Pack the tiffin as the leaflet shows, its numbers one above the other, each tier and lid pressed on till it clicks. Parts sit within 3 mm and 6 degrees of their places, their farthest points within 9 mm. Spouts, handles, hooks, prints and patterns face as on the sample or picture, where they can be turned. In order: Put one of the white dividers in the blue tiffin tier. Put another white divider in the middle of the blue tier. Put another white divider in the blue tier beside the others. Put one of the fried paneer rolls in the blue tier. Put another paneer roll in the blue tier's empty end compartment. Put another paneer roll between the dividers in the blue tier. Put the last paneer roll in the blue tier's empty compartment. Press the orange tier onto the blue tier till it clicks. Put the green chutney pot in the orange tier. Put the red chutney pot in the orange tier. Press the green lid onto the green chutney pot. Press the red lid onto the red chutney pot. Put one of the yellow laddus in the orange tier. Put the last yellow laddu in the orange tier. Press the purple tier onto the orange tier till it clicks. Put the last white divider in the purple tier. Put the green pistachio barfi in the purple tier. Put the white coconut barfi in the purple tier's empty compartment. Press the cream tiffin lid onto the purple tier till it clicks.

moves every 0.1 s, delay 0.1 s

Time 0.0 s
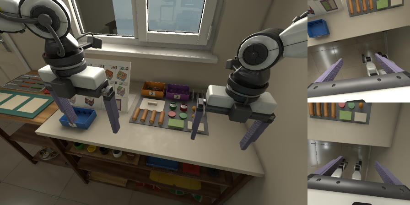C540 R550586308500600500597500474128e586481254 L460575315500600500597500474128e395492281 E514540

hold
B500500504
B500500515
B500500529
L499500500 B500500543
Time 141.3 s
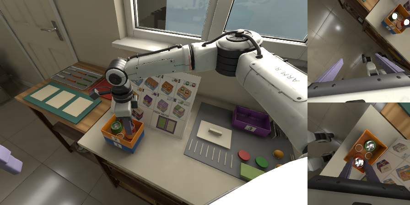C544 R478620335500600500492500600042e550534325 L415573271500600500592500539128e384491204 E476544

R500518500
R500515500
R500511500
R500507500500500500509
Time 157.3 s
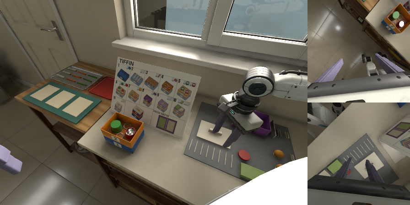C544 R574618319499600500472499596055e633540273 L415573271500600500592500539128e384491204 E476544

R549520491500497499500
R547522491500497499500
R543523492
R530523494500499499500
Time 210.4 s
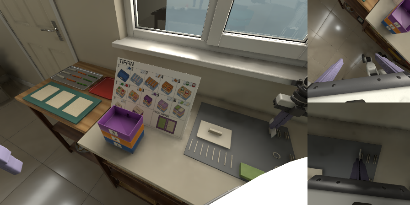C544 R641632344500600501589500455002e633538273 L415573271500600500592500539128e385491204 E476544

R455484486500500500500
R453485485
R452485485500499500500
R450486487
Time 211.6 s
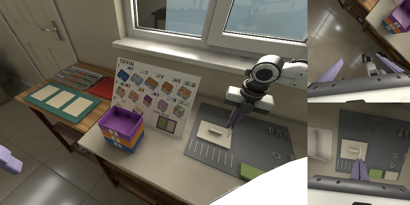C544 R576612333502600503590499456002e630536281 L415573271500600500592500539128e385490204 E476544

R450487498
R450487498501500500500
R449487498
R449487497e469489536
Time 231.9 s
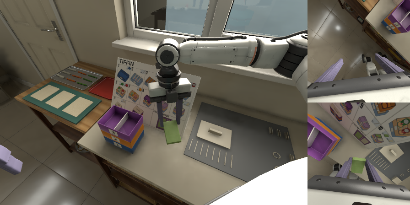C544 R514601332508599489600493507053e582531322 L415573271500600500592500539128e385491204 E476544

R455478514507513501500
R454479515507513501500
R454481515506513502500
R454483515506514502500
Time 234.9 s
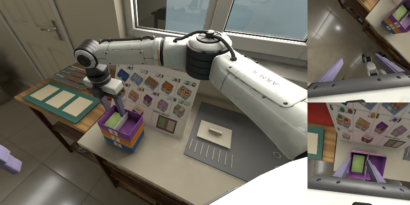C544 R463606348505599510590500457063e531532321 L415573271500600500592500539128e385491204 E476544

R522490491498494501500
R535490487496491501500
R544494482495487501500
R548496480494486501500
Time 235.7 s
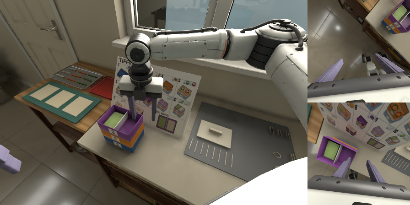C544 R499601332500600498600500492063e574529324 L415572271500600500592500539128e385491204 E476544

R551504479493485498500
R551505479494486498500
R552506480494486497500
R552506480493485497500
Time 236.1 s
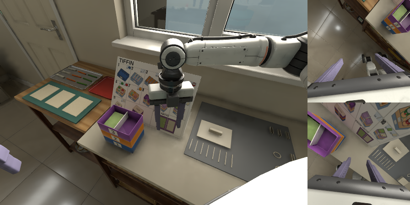C544 R522603323504599489599498515063e593531318 L415572271500600500592500539128e385491204 E476544

R551506480493485497500e536501480
R551506480494486497500
R552507480494486497500
R552506480494485497500
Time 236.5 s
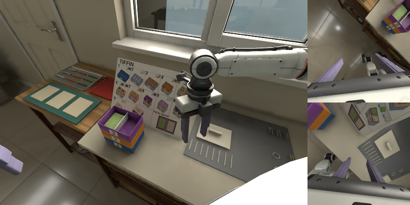C544 R545607314511598482593497537063e610534307 L415574271500600500592500539128e384491204 E476544

R551505481494485497500
R551506481494486497500
R551507480494486497500
R551509481494485497500
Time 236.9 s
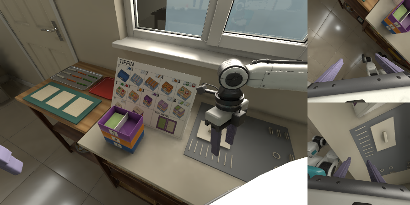C544 R568610305518595476582498557063e624536291 L415574271500600500592500539128e384491204 E476544

R550512481494485497500
R549515482495486496500
R549518483496485495500e514502466
R548521484496485495500e511501468
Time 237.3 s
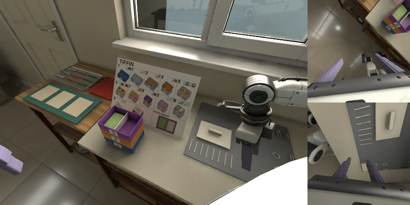C544 R590616296529592474567500574063e632536274 L415573271500600500592500539128e385491204 E476544

R547523484496485495500e509498471
R545524485497486495500e508495474
R542524486497487495500e506495479
R529523490498490496500
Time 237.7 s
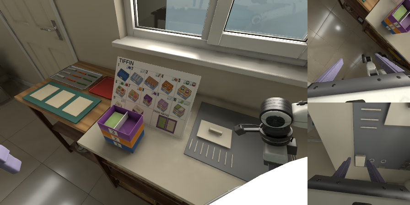C544 R610627289541588476549500587063e635534263 L415572271500600500592500539128e385491204 E476544

R515521495499495498500
R506512499500498499500
R502504500
hold
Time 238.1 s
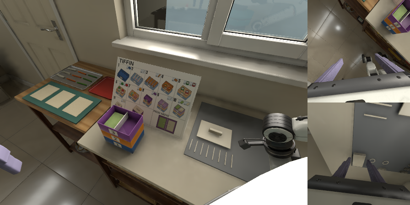C544 R615633287544587478545500589063e635533263 L415573271500600500592500539128e385491204 E476544

hold
R500508500
R500516500
R500516500
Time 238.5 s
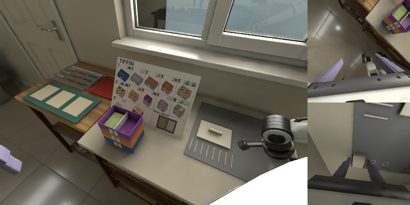C544 R615636288544587478545500589063e635534266 L415573271500600500592500539128e385491204 E476544

R500512500501500501500
R500506500
hold
R500500500
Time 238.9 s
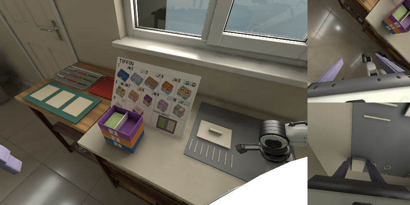C544 R615639288543588479545500589063e634534268 L415573271500600500592500539128e385491204 E476544

R500500500500500500497
R500500500500500500496
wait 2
R500500500500500500497
hold
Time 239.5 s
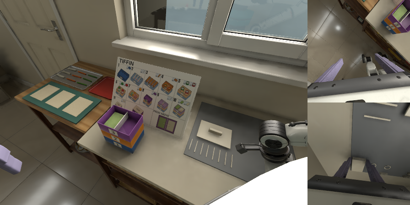C544 R615639287543588479545500589059e634534268 L415573271500600500592500539128e385491204 E476544

R500500500500500500497
hold
R500500500499500500497
hold
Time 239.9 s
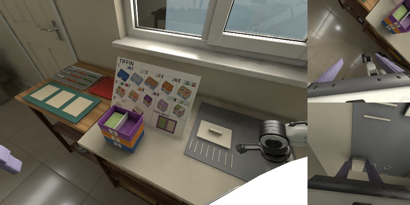C544 R615639287543588479545500589052e634534268 L415573271500600500592500539128e385491204 E476544

hold
R500496500
R498492501501501500500
R489487504501504501500
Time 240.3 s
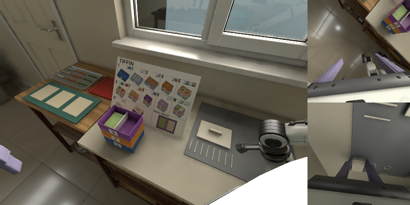C544 R615639287543588478545500589052e634534267 L415573271500600500592500539128e385491204 E476544

R477483508501508502500
R465480512502511503500
R458477514503514503500
R455476515503515503500
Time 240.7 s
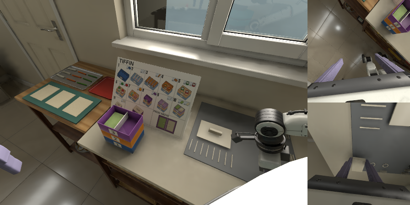C544 R603630292536590476557499582052e633535272 L415573271500600500592500539128e385491204 E476544

R454477516503515504500
R453478516503516504500
R453478517504516503500
R454478517504515502500
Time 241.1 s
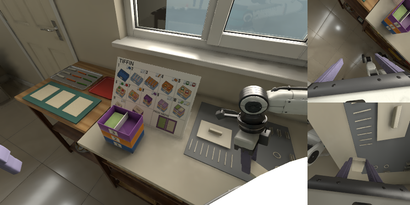C544 R582620299525593473575499566052e628537285 L415573271500600500592500539128e385491204 E476544

R453479517504515502500e481495532
R453480517505516502500e478492531 Le500497501
R453480518505516502500e477493529
R453480518505515502500e475492527
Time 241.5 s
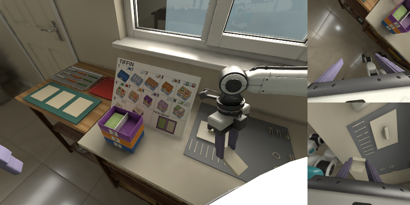C544 R561611307517595475589497546052e618535299 L415574271500600500592500539128e385491204 E476544

R453479517505515502500
R454479518505516502500
R454480518505516502500
R453480518505515502500
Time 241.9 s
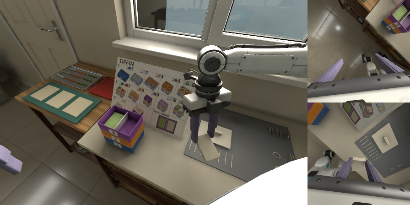C544 R540601316509597479597496523052e605530311 L415573271500600500592500539128e385491204 E476544

R453479518505515502500
R454480518505515502500
R453481519505515502500e465486515
R452484519505516502500e463485513
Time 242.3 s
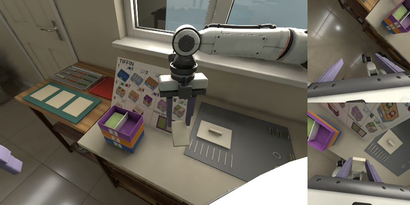C544 R519592324502599485600497499052e589525319 L415573271500600500592500539128e385490204 E476544

R452488520506516501500
R452494520506516500500
R451498520505516500500
R452503520505515500500
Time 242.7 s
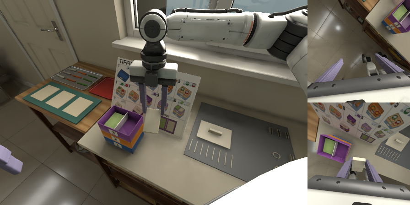C544 R500588332500600493597499477052e574522323 L415573271500600500592500539128e385491204 E476544

R456508519505514500500
R469513513504510500500
R483517507503505500500
R493512504
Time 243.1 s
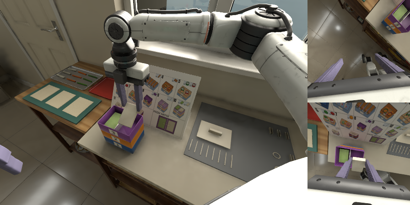C544 R481592340500600499590499457052e554524325 L415573271500600500592500539128e385491204 E476544

hold
hold
hold
hold
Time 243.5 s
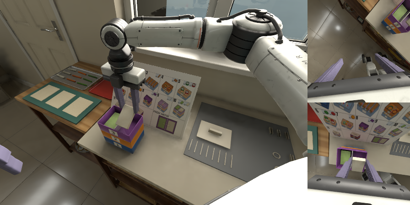C544 R480594340500600500590500457052e554524325 L415573271500600500592500539128e385491204 E476544

hold
R500506500e499500500
R501513500e500501500
R500516500e498507501
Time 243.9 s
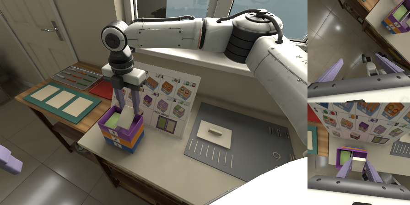C544 R480597340500600500590500457052e554524325 L415573271500600500592500539128e385491204 E476544

R500517499e499508501
R499518498
R499517498
R499513498
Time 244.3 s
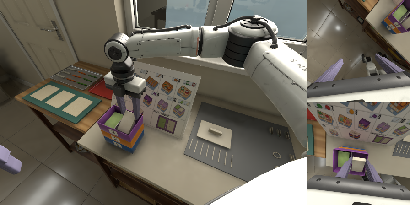C544 R480604340500600500590500457052e553528325 L415573271500600500592500539128e385490204 E476544

R500509499500500500511
hold
hold
hold
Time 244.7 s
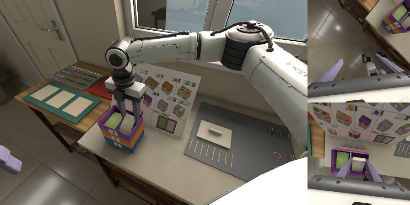C544 R480607340500600500590500457052e553529325 L415573271500600500592500539128e385490204 E476544

R500500500
hold
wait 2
R510494500500496500500
R522489501500491500500
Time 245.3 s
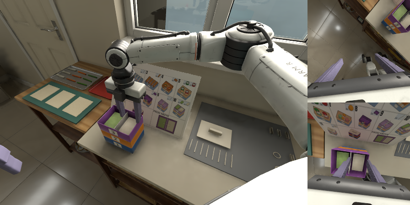C544 R480607340500600500590500457063e553529325 L415573271500600500592500539128e385490204 E476544

R532489502500486500500
R539492502499483499464
R541496501499482499500
R542499501500481500500e540498494
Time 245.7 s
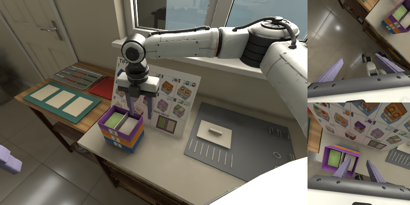C544 R493603340500600500597500475063e566527325 L415573271500600500592500539128e385491204 E476544

R542501502500481500500e538497492
R542503502500482499500
R542505502500482499500
R542506502499482500500
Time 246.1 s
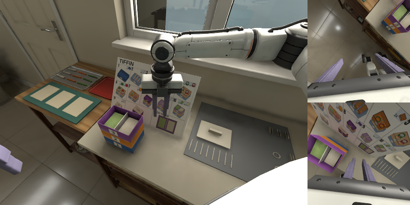C544 R514603341500600500600500508027e589528320 L415573271500600500592500539128e385491204 E476544

R542506501499482500500
R542507501500482499500
R541507502500482499500
R541507502500482499500
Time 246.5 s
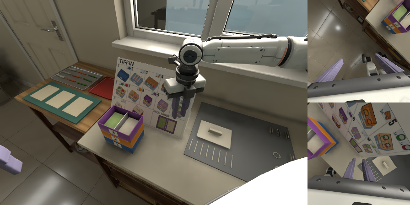C544 R533606341500600500594500535027e604531311 L415573271500600500592500539128e385491204 E476544

R541508502500482499500
R540510502500481500500
R539513502500481500500
R538516501500482499500
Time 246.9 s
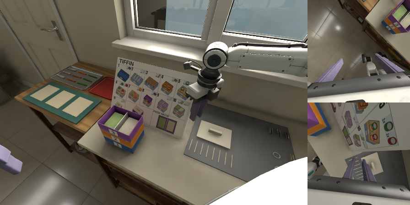C544 R551610342499600500580501560027e616534301 L415573271500600500592500539128e385491204 E476544

R537519501500482499500
R535522502500482500500
R534524502500482500500
R532525501500482500500
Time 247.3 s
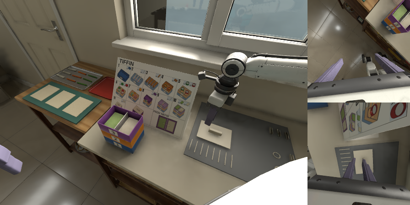C544 R566618342500600500563501578027e622536294 L415573271500600500592500539128e385491204 E476544

R523525501501487499500
R512523501501493499500
R505513501500497500500
R501504500
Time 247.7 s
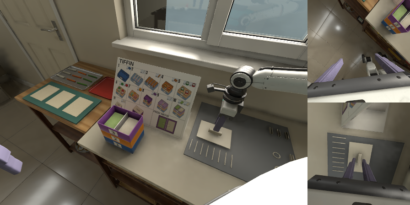C544 R576630342500600500546500589027e624537290 L415573271500600500592500539128e385491204 E476544

R500500500
hold
R500501500
R501507500
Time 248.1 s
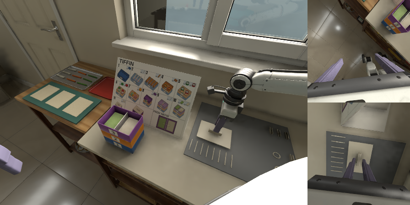C544 R576630342500600500546500589027e624537290 L415573271500600500592500539128e385491204 E476544

R502514499
R502517499
R501516500501500500500
R500513500
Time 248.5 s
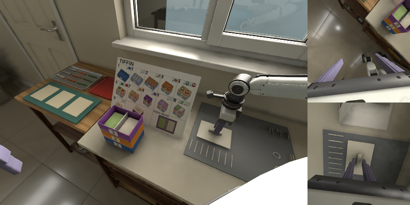C544 R577637342500600500546500589027e623538292 L415573271500600500592500539128e385491204 E476544

R500510500e498498505
R500505500
hold
hold
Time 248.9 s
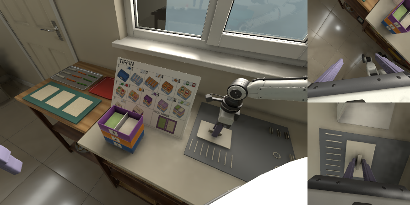C544 R577640342500600501546499589027e623538293 L415573271500600500592500539128e385491204 E476544

R500500500500500500473
hold
hold
hold
hold
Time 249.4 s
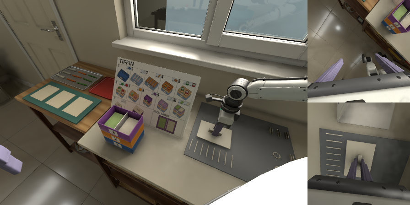C544 R577640342500600501546500589013e623538293 L415573271500600500592500539128e385491204 E476544

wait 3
R500496500
R499491499
R494484494
R487478486
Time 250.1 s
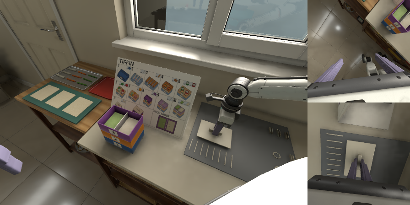C544 R577638342500600501546499589013e623538292 L415573271500600500592500539128e385491204 E476544

R480471480
R476467475499499500500
R473466473
R472466473
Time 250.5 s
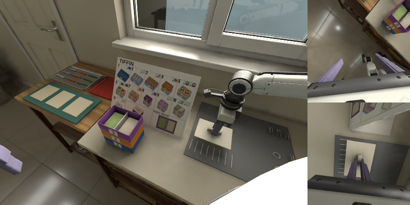C544 R569626334500600501545499589013e625536289 L415573271500600500592500539128e385491204 E476544

R470467475
R466470477
R461474481
R456477486e473488532
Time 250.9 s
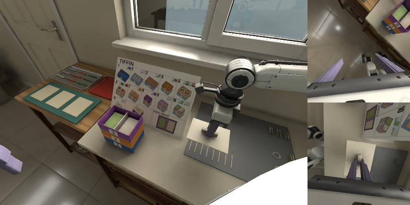C544 R555611323500600501545499589013e623535292 L415573271500600500592500539128e385491204 E476544

R453481491
R452484495500499500500
R450487497
R449488498
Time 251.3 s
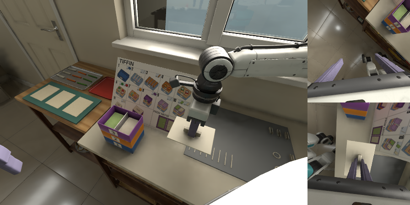C544 R534602318501600500544499590013e608530308 L415573271500600500592500539128e385490204 E476544

R449488498e452488525
R450488498e453489520
R450489501e453492516
R450491504500499501500e452494512
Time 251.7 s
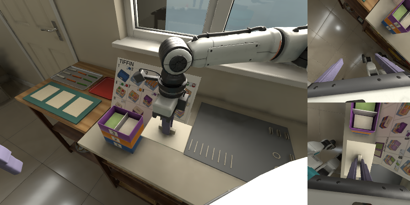C544 R512597318501600500544499590013e586525320 L415573271500600500592500539128e385491204 E476544

R451495511e453495508
R452500517e455499505
R455504524e458505503
R459508529e461508501
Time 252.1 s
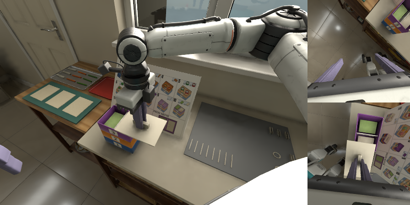C544 R490594322501600500543500590013e564523325 L415573271500600500592500539128e385490204 E476544

R462511532e464507498
R466513531
R476515523
R488517514
